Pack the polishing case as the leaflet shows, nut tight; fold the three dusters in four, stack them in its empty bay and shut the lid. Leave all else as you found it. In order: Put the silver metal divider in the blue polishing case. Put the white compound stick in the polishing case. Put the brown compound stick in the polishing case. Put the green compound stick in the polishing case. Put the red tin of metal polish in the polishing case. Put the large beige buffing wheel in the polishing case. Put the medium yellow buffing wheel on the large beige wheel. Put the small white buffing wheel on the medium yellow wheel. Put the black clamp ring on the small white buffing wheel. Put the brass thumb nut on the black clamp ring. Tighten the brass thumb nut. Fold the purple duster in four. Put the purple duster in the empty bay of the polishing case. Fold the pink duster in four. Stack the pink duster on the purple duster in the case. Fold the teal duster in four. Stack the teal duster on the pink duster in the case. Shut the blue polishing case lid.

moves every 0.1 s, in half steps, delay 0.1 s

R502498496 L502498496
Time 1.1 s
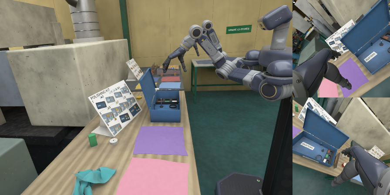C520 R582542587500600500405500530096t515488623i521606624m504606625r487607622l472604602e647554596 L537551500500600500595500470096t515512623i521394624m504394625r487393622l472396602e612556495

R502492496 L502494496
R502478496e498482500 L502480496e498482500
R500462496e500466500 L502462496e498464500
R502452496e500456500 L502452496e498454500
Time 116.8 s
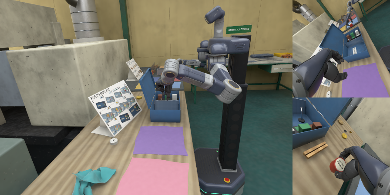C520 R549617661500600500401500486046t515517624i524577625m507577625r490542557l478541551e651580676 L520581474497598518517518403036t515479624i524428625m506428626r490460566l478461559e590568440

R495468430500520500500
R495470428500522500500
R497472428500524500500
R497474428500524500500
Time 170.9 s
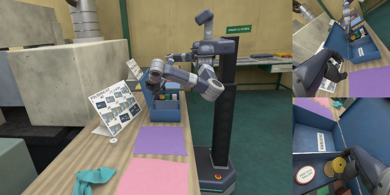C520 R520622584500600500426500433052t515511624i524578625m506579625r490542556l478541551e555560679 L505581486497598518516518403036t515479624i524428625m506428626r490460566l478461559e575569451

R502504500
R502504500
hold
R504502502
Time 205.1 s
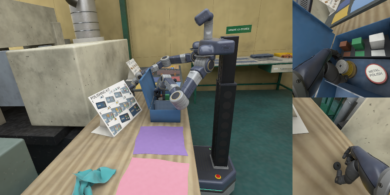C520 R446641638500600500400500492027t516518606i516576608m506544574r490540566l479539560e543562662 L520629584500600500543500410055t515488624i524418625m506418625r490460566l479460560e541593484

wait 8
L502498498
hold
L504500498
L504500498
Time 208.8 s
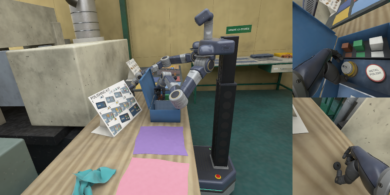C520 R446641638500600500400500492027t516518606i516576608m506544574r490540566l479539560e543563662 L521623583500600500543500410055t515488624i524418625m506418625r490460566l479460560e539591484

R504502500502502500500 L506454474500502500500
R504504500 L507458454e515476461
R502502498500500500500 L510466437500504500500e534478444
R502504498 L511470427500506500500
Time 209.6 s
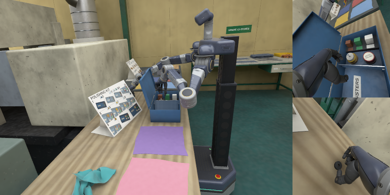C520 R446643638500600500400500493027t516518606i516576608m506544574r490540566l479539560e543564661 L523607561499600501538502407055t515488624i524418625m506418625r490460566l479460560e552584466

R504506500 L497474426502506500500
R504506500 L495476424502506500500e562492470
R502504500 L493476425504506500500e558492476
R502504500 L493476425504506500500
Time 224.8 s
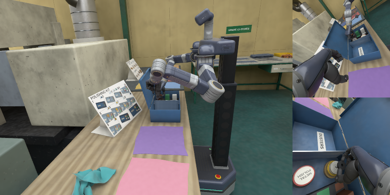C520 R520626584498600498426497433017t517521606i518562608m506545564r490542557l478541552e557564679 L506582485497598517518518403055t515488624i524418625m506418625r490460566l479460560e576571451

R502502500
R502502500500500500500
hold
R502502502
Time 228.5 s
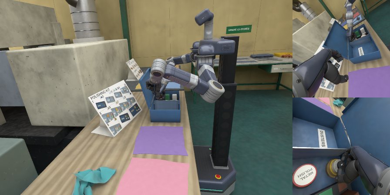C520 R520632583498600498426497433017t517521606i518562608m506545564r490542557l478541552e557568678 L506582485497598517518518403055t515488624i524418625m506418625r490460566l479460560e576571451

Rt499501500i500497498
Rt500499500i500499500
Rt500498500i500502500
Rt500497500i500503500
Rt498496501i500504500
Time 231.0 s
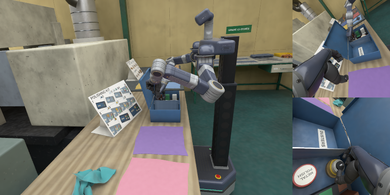C520 R520631583498600498426497433028t516517606i516576608m506543574r490540566l478539559e557567679 L506582485497598517518518403055t515488624i524418625m506418625r490460566l479460560e576571451

R508456503502498498500e490456503
R513454513502498496500
R520456527
R531464544500496500500
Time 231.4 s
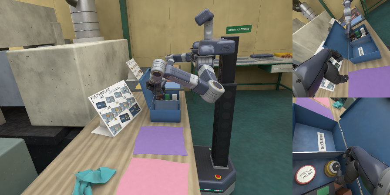C520 R521622585500600500426500432028t516517606i516576608m506543574r490540566l478539559e556559680 L506582485497598517518518403055t515488624i524418625m506418625r490460566l479460560e576571451

R540472559
R540480567500496500500
R536486570500496498500e579464547
R531492572e585458544 Le498498500
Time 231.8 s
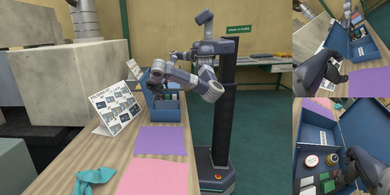C520 R528615596499600500428499431028t516517606i516576608m506543574r490540566l478539559e569553690 L506581485497598517518518403055t515488624i524418625m506418625r490460566l479460560e576571451

R527494576
R523496578
R521496578
R513498577
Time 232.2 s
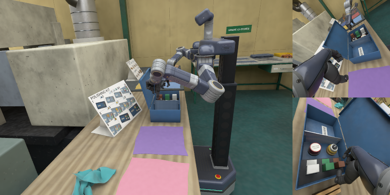C520 R534614612500600499429500430028t516517606i516576608m506543574r490540566l478539559e589545698 L506582485497598517518518403055t515488624i524418625m506418625r490460566l479460560e576571451

R507498579500502500500e578478505
R501500578500504500500
R497502580502506500500
R491502578500506500500
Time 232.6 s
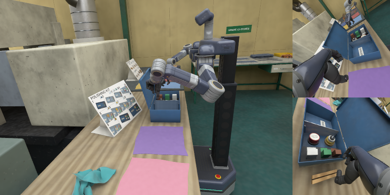C520 R535614629500600499427500431028t516517606i516576608m506543574r490540566l478539559e608541700 L506581485497598517518518403055t515488624i524418625m506418625r490460566l479460560e576571451

R487502573500508500500
R476504563500508500500e512514499
R463508550502508500500e482508501
R446510535502508500500e458510503
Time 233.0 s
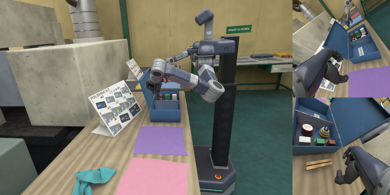C520 R532614645500600499424499436028t516517606i516576608m506543574r490540566l478539559e617545700 L506581486497598517518518403055t515488624i524418625m506418625r490460566l479460560e576571451

R434512526500508500500e446508505
R429512519500508500500e438510502
R429514517502510500500
R427514515500512500500
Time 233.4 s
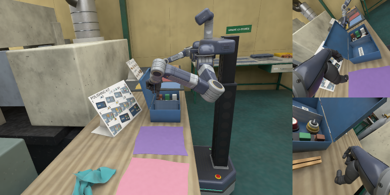C520 R518617652501600499420500440028t516517606i516576608m506543574r490540566l478539559e606548701 L506581485497598517518518403055t515488624i524418625m506418625r490460566l479460560e576570451

R425512515500512502500
R425514511502514502500e437504490
R427514509502518502500e431498484
R425514507500522502500e435500482
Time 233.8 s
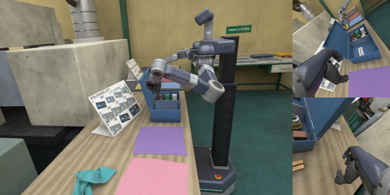C520 R501621655501600499415500448028t516517606i516576608m506543574r490540566l478539559e592551699 L506581485497598517518518403055t515488624i524418625m506418625r490460566l479460560e576571451

R426516505500524502500e433500478
R426516503500524500500e432498474
R426516501500526500500
R426516501502528502500
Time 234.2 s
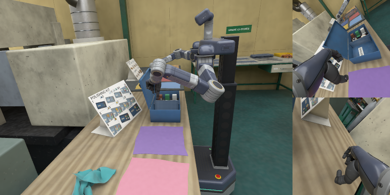C520 R484624656501600499407501463028t516517606i516576608m506543574r490540566l478539559e577550694 L506581485497598517518518403055t515488624i524418625m506418625r490460566l479460560e576571451

R426516501502528502500
R428518499500528502500
R430520496500528502500e433504450
R434520494502528500500e433504444
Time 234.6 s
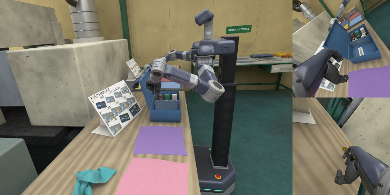C520 R467628656501600499401501484028t516517606i516576608m506543574r490540566l478539559e563552686 L506581485497598517518518403055t515488624i524418625m506418625r490460566l479460560e576571451

R440516492502526500500e441510444
R450516493500522502500
R456512495500520502500
R466510498502516502500
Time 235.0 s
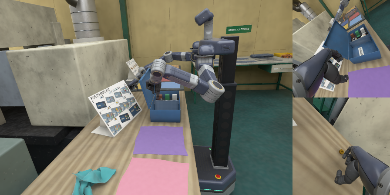C520 R454632654501600499400501503028t516517606i516576608m506543574r490540566l478539559e551554675 L506582485497598517518518403055t515488624i524418625m506418625r490460566l479460560e576571451

R476508498502512500500
R488504499
hold
R504498500500500502500
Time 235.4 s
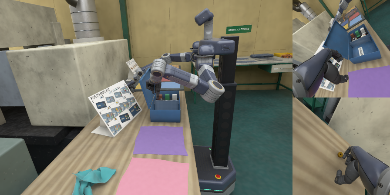C520 R448634653501600500401501512028t516517606i516576608m506543574r490540566l478539559e546557668 L506581485497598517518518403055t515488624i524418625m506418625r490460566l479460560e576571451

R504498502
hold
Rt500498504i500503505m500500504
Rt502492512i501513514m499505522
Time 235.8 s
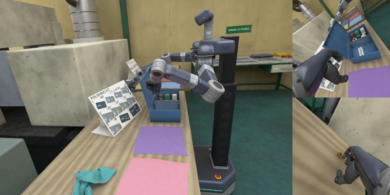C520 R448634653500600500401500512028t516517606i516576608m506543574r490540566l478539559e546557668 L506581485497598517518518403055t515488624i524418625m506418625r490460566l479460560e576571451

Rt500481517i503523516m498527543
Rt497475512i505523510m499552545
Rt499480506i506516503m499556529
Rt500488500i505506500m502535509
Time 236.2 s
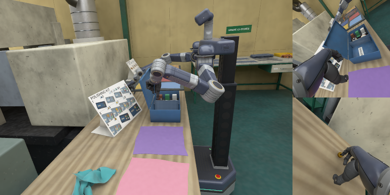C520 R447634653500600500401500512068t516500623i518599624m504566616r490540566l478539559e546557668 L506582485497598517518518403055t515488624i524418625m506418625r490460566l479460560e576571451

Rt500495499i503502500m502518500
hold
hold
hold
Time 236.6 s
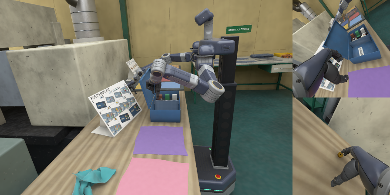C520 R447634653500600500401500512096t516488623i523606624m506605625r490540566l478539559e546557668 L506581485497598517518518403055t515488624i524418625m506418625r490460566l479460560e576571451

B506500500
B518500500
B529500501
B534500501
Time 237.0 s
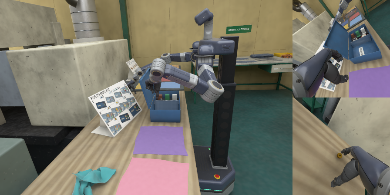C520 R445633654500600500401500512096t515487623i523606624m506606625r490540566l478539559e543557669 L504581486496598517518518403055t515488624i524418625m506418625r490460566l479460560e573571452

B532500501
B523500500
B510500500
hold
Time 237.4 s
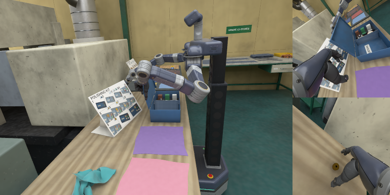C520 R430636656501600499401501511096t515488623i523606624m506606625r490540566l478539559e529557671 L488582488497598517518517403055t515488624i524418625m506418625r490460566l479460560e560571454

hold
hold
hold
hold
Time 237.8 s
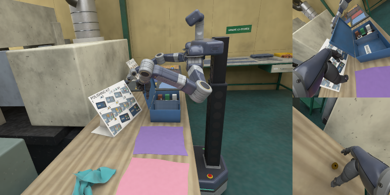C520 R432633656500600500401500511096t515488623i523606624m506606625r490540566l478539559e530556671 L491581488496598517518518403055t515488624i524418625m506418625r490460566l479460560e561571454

hold
hold
hold
hold
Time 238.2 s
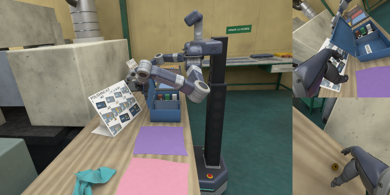C520 R431635656500600500401501512096t515488623i523606624m506606625r490540566l478539559e529557671 L490582488497598517518518403055t515488624i524418625m506418625r490460566l479460560e560571454

hold
hold
hold
hold
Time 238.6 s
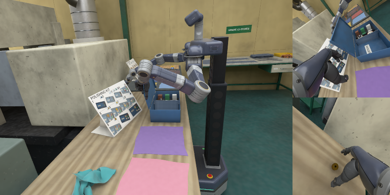C520 R431634656500600500401500511096t515488623i523606624m506606625r490540566l478539559e529557671 L490582488497598517518518403055t515488624i524418625m506418625r490460566l479460560e560571454

hold
hold
hold
hold
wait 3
